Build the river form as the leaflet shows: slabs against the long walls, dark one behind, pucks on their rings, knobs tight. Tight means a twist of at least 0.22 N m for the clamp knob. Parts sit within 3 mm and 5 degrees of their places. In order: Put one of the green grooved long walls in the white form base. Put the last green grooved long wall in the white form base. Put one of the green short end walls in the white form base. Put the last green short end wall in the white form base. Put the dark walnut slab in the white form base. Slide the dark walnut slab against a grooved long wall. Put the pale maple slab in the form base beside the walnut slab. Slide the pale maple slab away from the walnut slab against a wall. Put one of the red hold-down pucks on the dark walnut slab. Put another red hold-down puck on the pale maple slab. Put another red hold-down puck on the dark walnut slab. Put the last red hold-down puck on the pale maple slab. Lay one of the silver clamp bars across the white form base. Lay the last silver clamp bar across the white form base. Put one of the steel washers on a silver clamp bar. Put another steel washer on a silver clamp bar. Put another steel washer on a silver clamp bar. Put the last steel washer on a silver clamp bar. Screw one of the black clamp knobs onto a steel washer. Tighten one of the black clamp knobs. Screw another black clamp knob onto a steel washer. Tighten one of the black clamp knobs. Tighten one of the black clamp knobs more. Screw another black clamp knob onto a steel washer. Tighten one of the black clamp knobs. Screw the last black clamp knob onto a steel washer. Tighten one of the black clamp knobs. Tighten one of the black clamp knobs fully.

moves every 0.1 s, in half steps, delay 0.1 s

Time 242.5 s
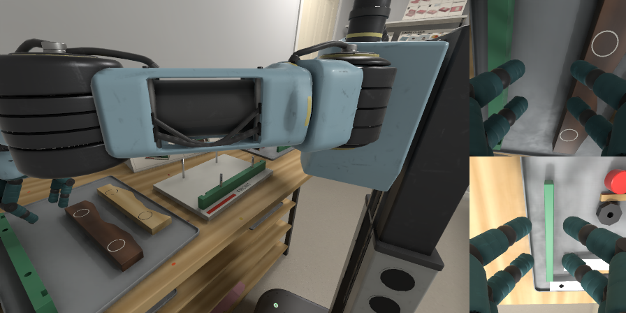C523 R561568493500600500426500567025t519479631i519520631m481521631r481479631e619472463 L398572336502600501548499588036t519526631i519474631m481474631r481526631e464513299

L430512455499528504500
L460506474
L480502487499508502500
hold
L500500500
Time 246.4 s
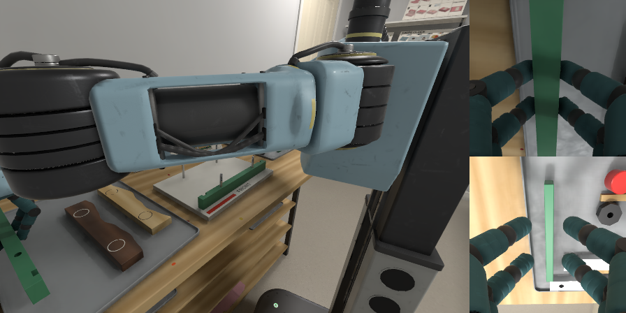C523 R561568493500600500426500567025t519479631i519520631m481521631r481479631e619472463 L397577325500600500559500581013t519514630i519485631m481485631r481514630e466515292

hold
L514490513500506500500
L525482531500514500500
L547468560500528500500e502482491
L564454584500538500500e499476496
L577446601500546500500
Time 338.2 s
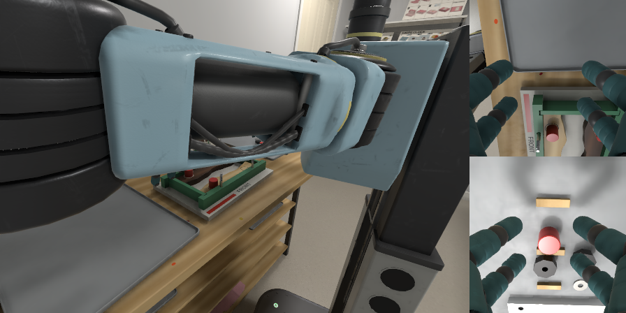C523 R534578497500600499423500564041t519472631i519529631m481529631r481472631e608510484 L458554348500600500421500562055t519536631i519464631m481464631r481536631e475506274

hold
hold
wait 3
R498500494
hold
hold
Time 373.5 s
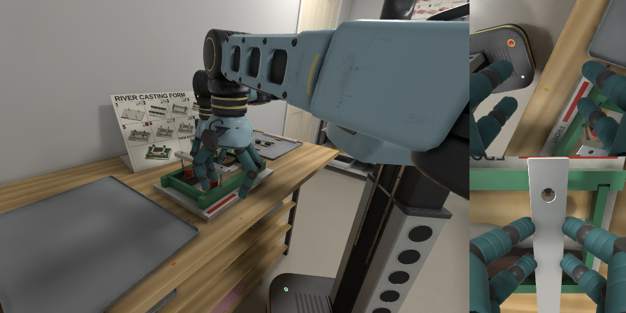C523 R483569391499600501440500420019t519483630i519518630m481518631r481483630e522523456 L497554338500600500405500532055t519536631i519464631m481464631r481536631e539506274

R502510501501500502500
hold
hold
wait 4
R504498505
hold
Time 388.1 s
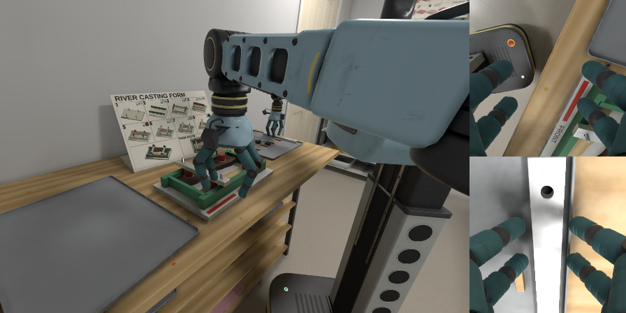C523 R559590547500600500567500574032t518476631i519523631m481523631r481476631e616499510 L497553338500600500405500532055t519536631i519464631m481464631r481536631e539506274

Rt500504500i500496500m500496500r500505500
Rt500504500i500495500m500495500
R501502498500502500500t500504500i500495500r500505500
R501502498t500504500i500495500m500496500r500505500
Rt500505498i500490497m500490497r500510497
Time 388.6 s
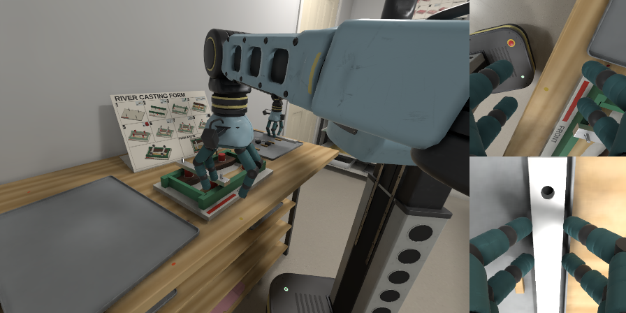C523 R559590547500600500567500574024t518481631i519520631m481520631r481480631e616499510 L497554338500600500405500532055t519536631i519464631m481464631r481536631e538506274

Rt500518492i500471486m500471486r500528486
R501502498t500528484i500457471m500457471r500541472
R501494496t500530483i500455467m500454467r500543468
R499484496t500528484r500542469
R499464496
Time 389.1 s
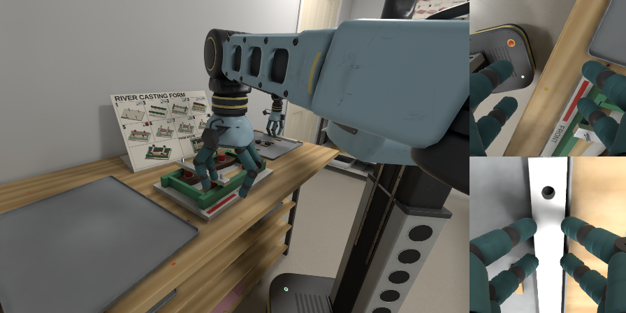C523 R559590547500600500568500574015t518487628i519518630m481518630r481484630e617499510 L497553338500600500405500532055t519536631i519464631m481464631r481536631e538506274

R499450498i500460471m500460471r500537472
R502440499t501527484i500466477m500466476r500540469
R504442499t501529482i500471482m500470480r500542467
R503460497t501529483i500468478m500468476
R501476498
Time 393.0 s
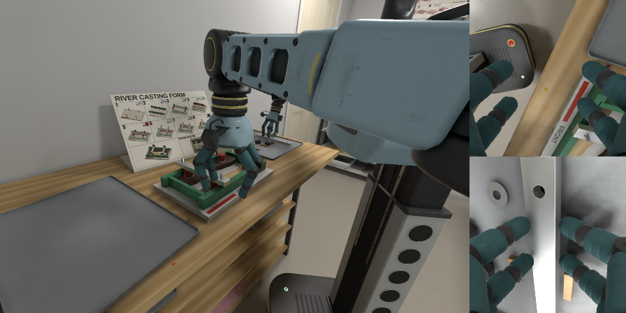C523 R550590538477592470562538568023t519478631i519517630m481519631r481478631e615505512 L497554338500600500405500532055t519536631i519464631m481464631r481536631e538506274

R504494501i500517502m500513501
R504486501502500499500i500517502m500513501
R501480498509500494500i500516501m500511501
R497476497515500488500i500512501e509492495
R495472491524500481500i500505500m500498500
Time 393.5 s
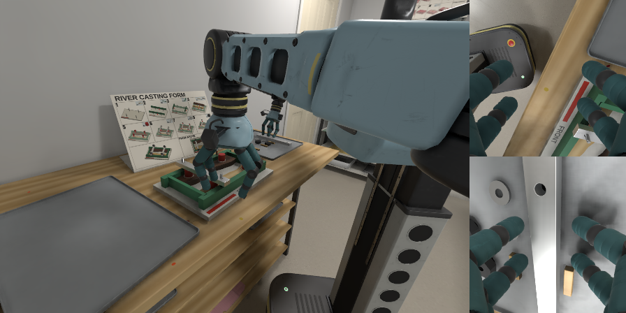C523 R550588539478593472563535569044t519473631i519533632m481532631r481473631e616503511 L497554338500600500405500532055t519536631i519464631m481464631r481536631e538506274

R493468489531498477500i500494500m500495500
R494470487534498474500i500492499m500494499
R492470488536498474500i500492499
R493476489529498478500m500498500
R494482493522498484500
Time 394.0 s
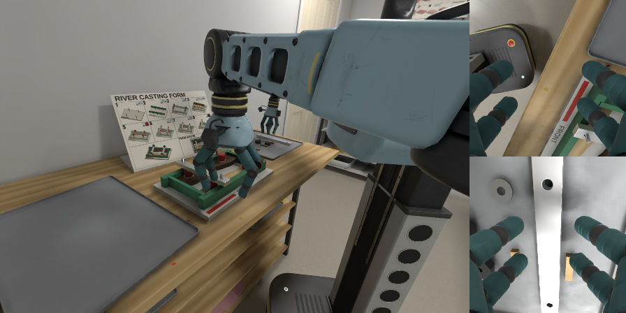C523 R549583538492599490566513574040t519473631i519529631m481527631r481473631e616500510 L497554338500600500405500532055t519536631i519464631m481464631r481536631e538506274

R497490497514500490500i500499500
R499494498507500496500
hold
hold
hold
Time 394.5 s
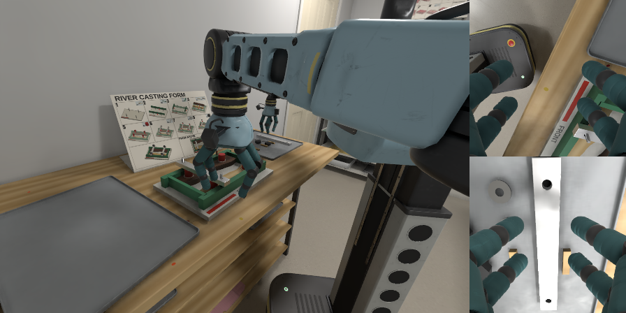C523 R548581537500600500566500575038t519473631i519527631m481527631r481473631e615499511 L497553338500600500405500532055t519536631i519464631m481464631r481536631e539506274

R503512497t500499500i500501500m500501500r500499500
R503526497
R503542497
R501548498
R501544498500500500500
R501532498t500505500i500496500m500495500r500505500
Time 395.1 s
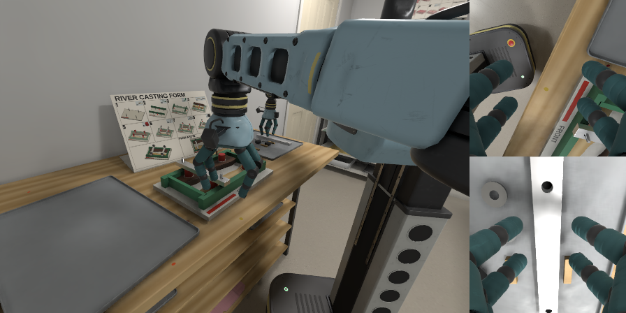C523 R549587537500600500566500575039t519472631i519527631m481528631r481473631e614500511 L497554338500600500405500532055t519536631i519464631m481464631r481536631e539506274

R501520498
Rt500505500i500496500m500495500r500505500
Rt500505500i500496500m500494500r500505500
R502500499t500505500i500496500m500495500r500505500
Rt500505500i500496500m500494500r500505500
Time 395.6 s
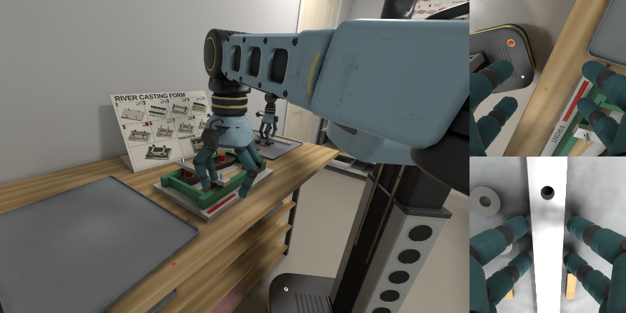C523 R549591537500600500566500575027t519479631i519522631m481521631r481479631e612501512 L497554338500600500405500532055t519536631i519464631m481464631r481536631e539506274

Rt499500500i500496500m500499500r500505500
Ri500496501r500499500
Rt500513495i500483494m500480492r500518493
R501492498t500526488i500466482m500463479r500535480
R501482498t500533481i500456468m500454466r500546466
R501462498r500545467
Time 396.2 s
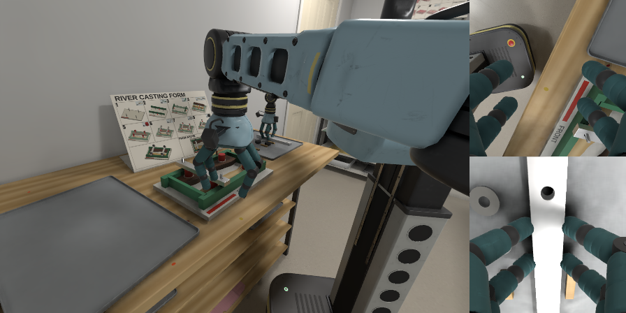C523 R549591537500600500566500575019t518483630i519518631m481518631r481482631e612501512 L497554338500600500405500532055t519536631i519464631m481464631r481536631e539506274

R501444498
R503438497i500456468
R501442498m500454466
R502460499
hold
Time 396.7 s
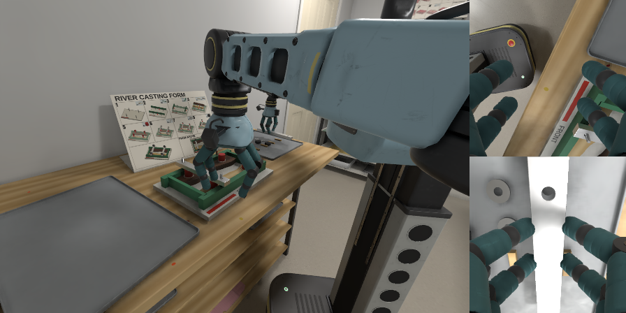C523 R549581537500600500566500575019t518483630i519518631m481518631r481483630e615498510 L497553338500600500405500532055t519536631i519464631m481464631r481536631e539506274

hold
hold
hold
R496494486500490500500
R491490474500478500500
R480482449500460500500
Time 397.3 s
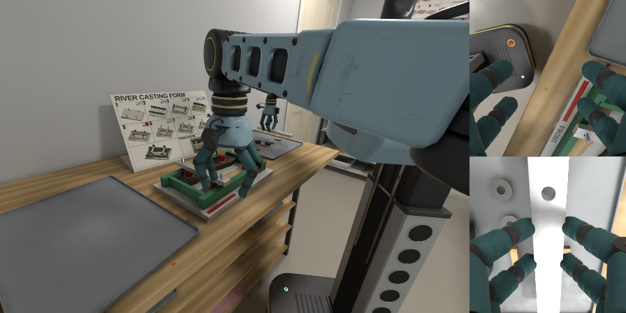C523 R548580536500600500564500577019t518483630i519518631m481518631r481483630e615498510 L497553338500600500405500532055t519536631i519464631m481464631r481536631e539506274

R471478431500444500500
R465472416500432500500
R461472411498426501500t501530483i500456467e489514507
R458470408498422501500
R458472408498422501500
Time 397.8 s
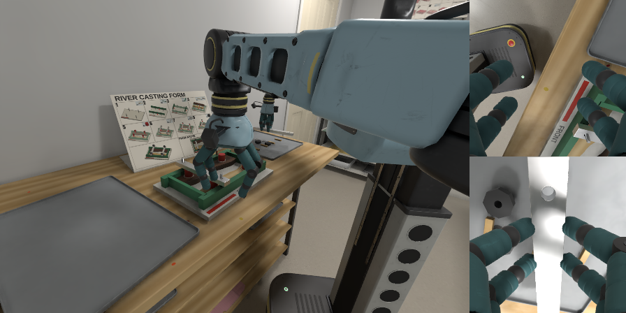C523 R542575523500600500529500596019t519483630i519518631m481518631r481483630e614499511 L497554338500600500405500532055t519536631i519464631m481464631r481536631e538506274

R458472408500422500500
R460472407500422500500
R460470407500422500500
R460470407500422500500
R460472407498422499500
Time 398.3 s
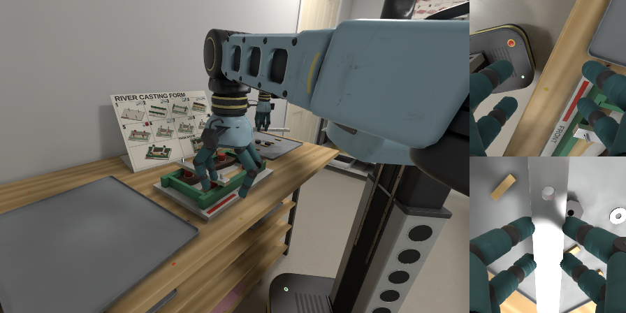C523 R533570504500600500476499597019t519483630i519518631m481518631r481483630e607502514 L497554338500600500405500532055t519536631i519464631m481464631r481536631e539506274

R460472407498422501500
R458474408498422501500
R458476408500422500500
R462480413500428500500
R466486420500434500500
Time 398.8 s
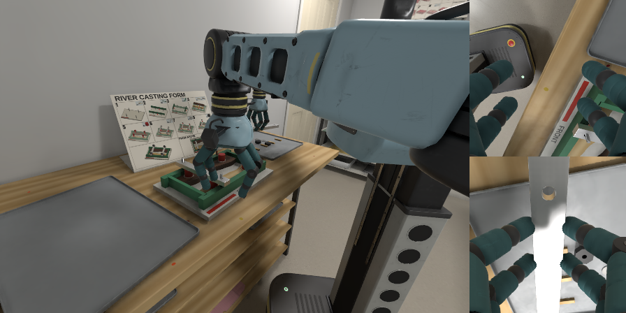C523 R525565487500600500429500571019t519483630i519518631m481518631r481483630e594508517 L497554338500600500405500532055t519536631i519464631m481464631r481536631e539506274

R471490431500444500500
R477496440500450500500
R478498435501446502500
R479500423499438502500
R478500411501430502500t499530484i500456466
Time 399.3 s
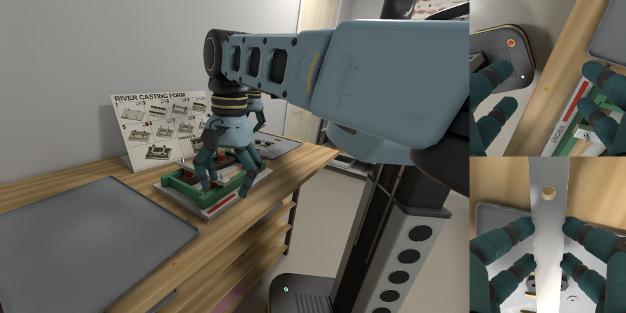C523 R519564473500600500407500538019t519483630i519518631m481518631r481483630e581514516 L497554338500600500405500532055t519536631i519464631m481464631r481536631e539506274

R478502404500424500500e412532481
R481502401500422500500
R481502399500422500500
R483500399501422502500
R483500399501422502500
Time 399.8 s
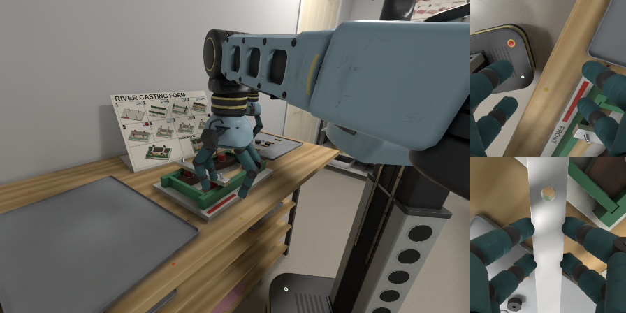C523 R514565454500600500401500487019t518483630i519518631m481518631r481483630e562520511 L497554338500600500405500532055t519536631i519464631m481464631r481536631e539506274

R485500400501422502500
R483502401500422500500
R484502403500424500500
R485502407501426502500
R489500420499438502500
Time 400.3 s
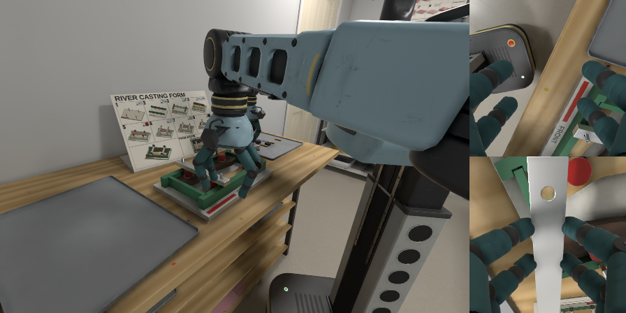C523 R510566435500600500422500438019t518483630i519518631m481518631r481483630e545525499 L497554338500600500405500532055t519536631i519464631m481464631r481536631e539506274

R492498440499454502500
R497498466499472502500
hold
R501498496
hold
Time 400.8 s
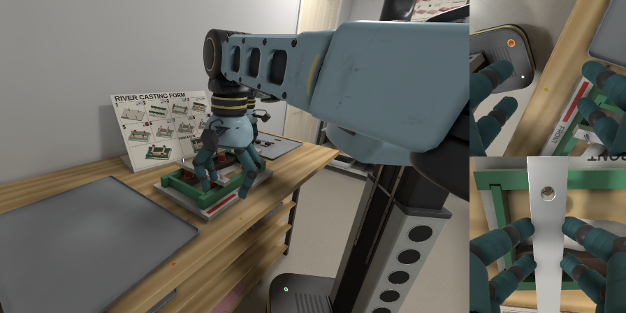C523 R509566425499600499440499420019t518483630i519518631m481518631r481483630e540526494 L497554338500600500405500532055t519536631i519464631m481464631r481536631e539506274

hold
Rt501529485i499456466m499454466r499544468
hold
R503498503
hold
hold
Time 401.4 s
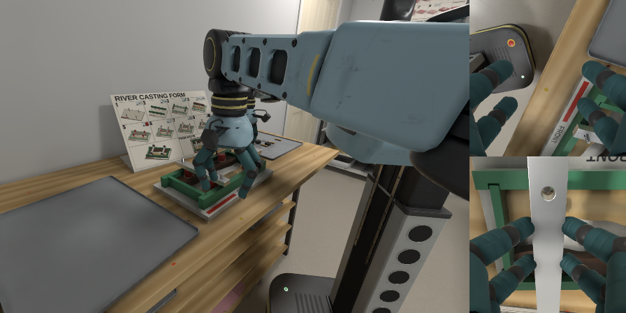C523 R509566425499600499441499420019t519483630i519518631m481518631r481483630e540526494 L497554338500600500405500532055t519536631i519464631m481464631r481536631e539506274

hold
Ri499456465m499455466r499544468
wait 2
R502506501502500501500
R502514501
R502518501
R502518501
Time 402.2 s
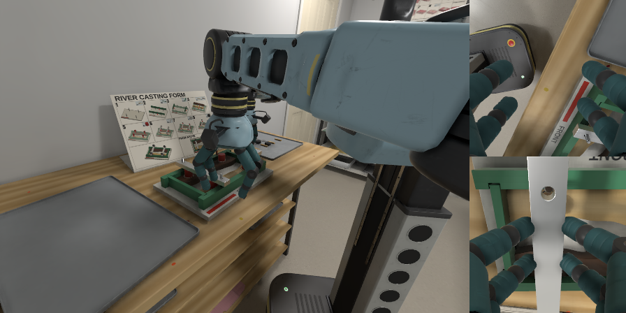C523 R509568425499600500441499420019t519483630i519518631m481518631r481483630e540527494 L497554338500600500405500532055t519536631i519464631m481464631r481536631e539506274

R502516501
R502514499
hold
hold
hold
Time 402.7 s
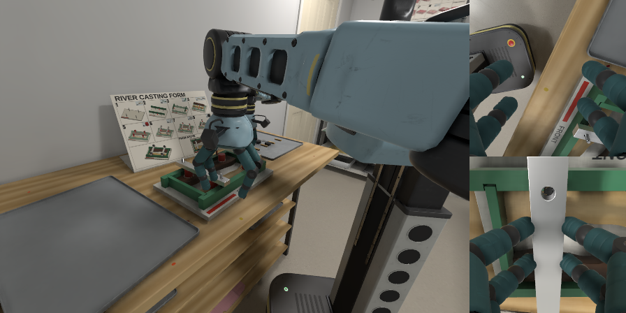C523 R508570425498600500441499420019t519483630i519518631m481518631r481483630e541528494 L497554338500600500405500532055t519536631i519464631m481464631r481536631e539506274

hold
R504508501e501496502
R504518501
R502528501
R502530499
R502526501
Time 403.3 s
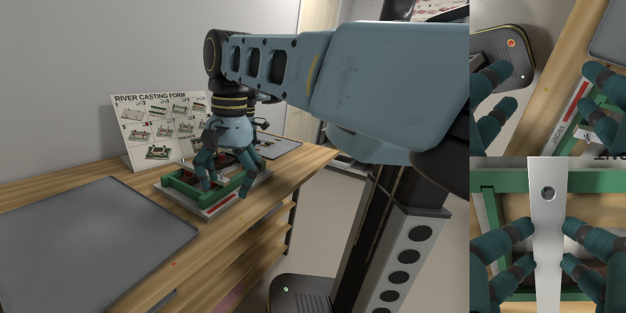C523 R508573425498600500441499420019t519483630i519518631m481518631r481483630e541528494 L497554338500600500405500532055t519536631i519464631m481464631r481536631e539506274

R502520499
hold
hold
R502512501500500500500
hold
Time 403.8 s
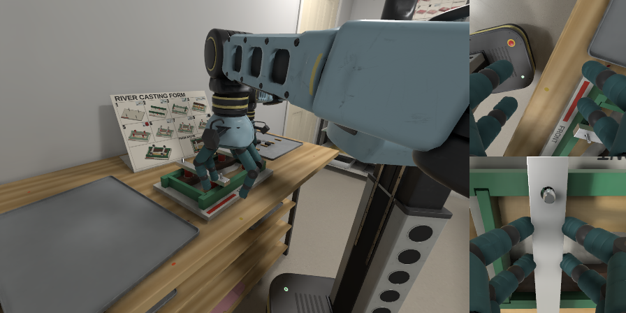C523 R508575425498600500441499420019t519483630i519518630m481518631r481483630e541529494 L497554338500600500405500532055t519536631i519464631m481464631r481536631e539506274

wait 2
R504506501501500502500
R504500501499502504500
R506494500500502506500
R507490502500500506500
R506494500500500506500
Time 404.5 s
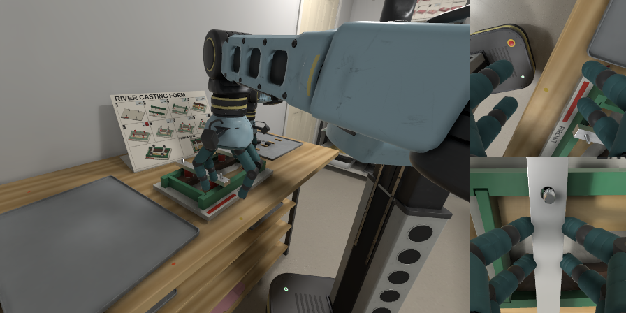C523 R509575425496600500440497420019t519483630i519518630m481518631r481483631e542529495 L497554338500600500405500532055t519536631i519464631m481464631r481536631e539507274

R506500500
R504508501501500502500t500529486i499456464m499455466r499544467
R504514501501500498500
R502512499502500493500
R502508499502500491500
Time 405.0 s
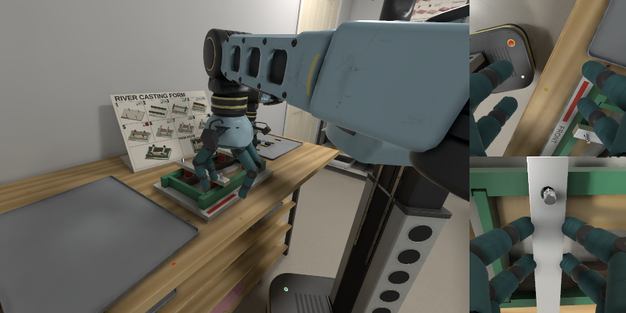C523 R508576425494600500440497420019t519483630i519518630m481518631r481483630e542529495 L497554338500600500405500532055t519536631i519464631m481464631r481536631e539506274

R502504499
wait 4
R502500501
hold
hold
Rt500522490i499464476m499463477r499536478
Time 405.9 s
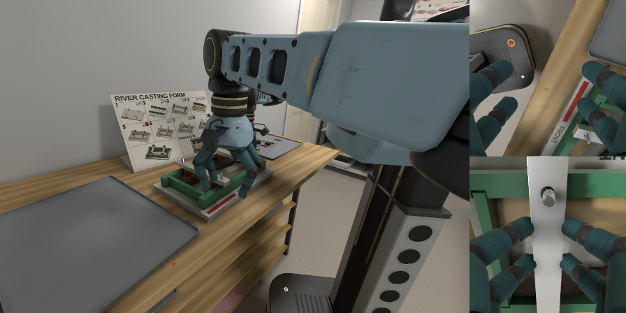C523 R508577425498600500440499420020t519482630i519518630m481518631r481482631e542529494 L497554338500600500405500532055t519536631i519464631m481464631r481536631e539506274

Rt500508498i500486495m500486495r500514495
Rt500499500i500501500m500501500r500499500
Rt500497500i500503500m500503500r500497500
Rt500495500i500504500m500504500r500495500
Rt500491500i500508500m500509500r500491500
R502500501i500508500
Ri500505500m500505500r500495500
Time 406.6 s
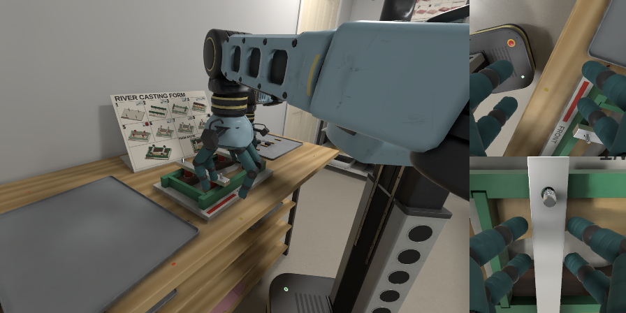C523 R508577425498600501440499420037t519473631i519527631m481527631r481474631e542529494 L497554338500600500405500532055t519536631i519464631m481464631r481536631e539506274

R502498501
R502488501
R502474499
R502454499499500498500
R502440499
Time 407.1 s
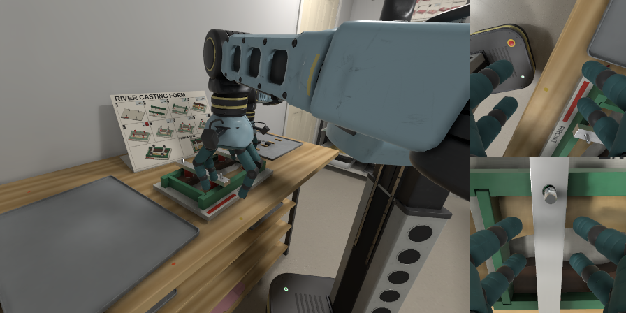C523 R509574425498600500440499420041t519472631i519528631m481528631r481472631e541528494 L497554338500600500405500532055t519536631i519464631m481464631r481536631e539506274

R502438499499500496500
R502446501
R502464501
hold
hold
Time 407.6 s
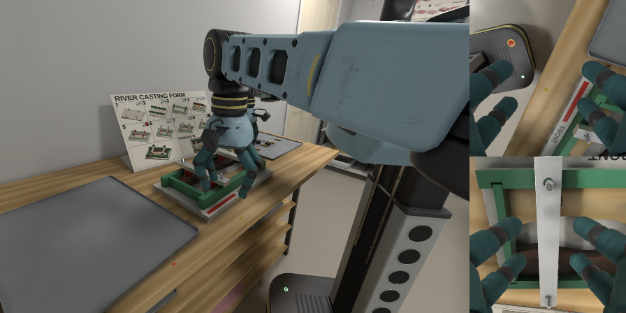C523 R509565425500600500440500420041t519472631i519528631m481528631r481472631e540525494 L497554338500600500405500532055t519536631i519464631m481464631r481536631e539506274

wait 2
Rt500500501
Rt500495502i500505502m500505501r500495502
Rt500483503i500518503m500518503r500482503
Rt500471502i500530502m500530502r500470502
Rt500471499i500531499m500531499r500468499
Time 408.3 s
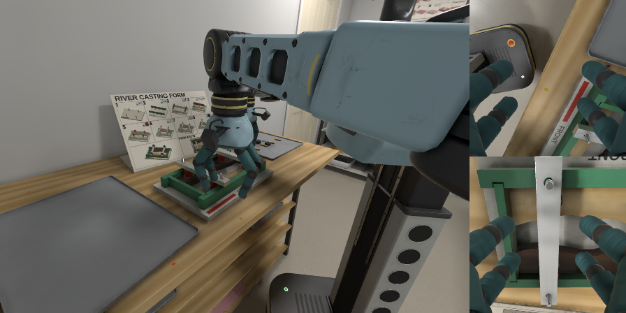C523 R509564425500600500440500420073t519454634i519544634m481544634r481456634e540525494 L497554338500600500405500532055t519536631i519464631m481464631r481536631e539506274

Rt500479497i500522497m500522497r500478497
hold
Rm500505498
Rr500498499
R503498503t500506500i500495500m500495500r500505500
R505500519500504500500t500512500i500488500m500488500r500511500
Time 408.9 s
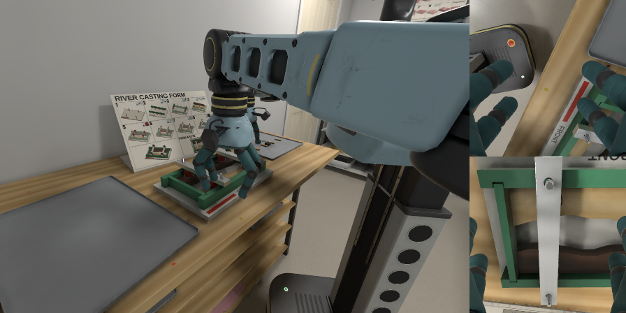C523 R509564425500600500440500420112t519434631i519565631m481565631r481435631e540525494 L497554338500600500405500532055t519536631i519464631m481464631r481536631e539506274

R511504541500510500500r500511500
R519508578500518500500t500510499i500489499m500490499r500510499
R528512609500526500500t500510499i500489499m500490499r500510499
R532514634502532499500t500511496i500489495m500489497r500511497
R533514644502536499500t500513488i500487488m500488490r500512490
